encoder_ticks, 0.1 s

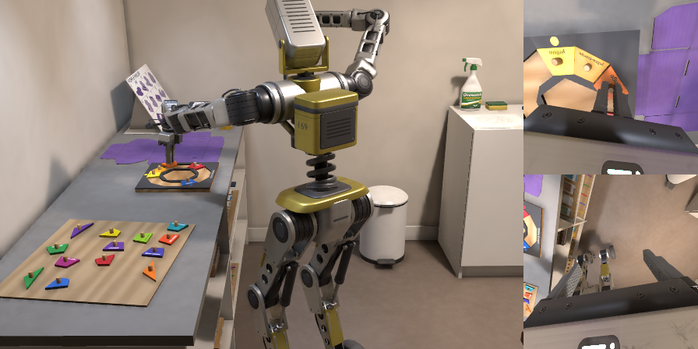R joints -30 133 49 103 -52 91 -138, 394 -249 355, 0 0 -100, 0 -100 0, 110. L joints 72 15 -70 38 -118 83 58, 623 207 50, 8 6 -99, 60 -80 0, 11. Torso joints 415. Base. Camera -1405 1116 794, 78 -51 -35, -56 -83 -3
1707,3564,2605,3218,1453,3080,475,110,2871,2215,1256,2477,709,2988,2709,11,415,0,0,2048

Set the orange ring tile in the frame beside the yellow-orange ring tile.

1707,3564,2605,3218,1453,3080,475,110,2869,2220,1254,2490,704,2986,2717,0,415,0,0,2048
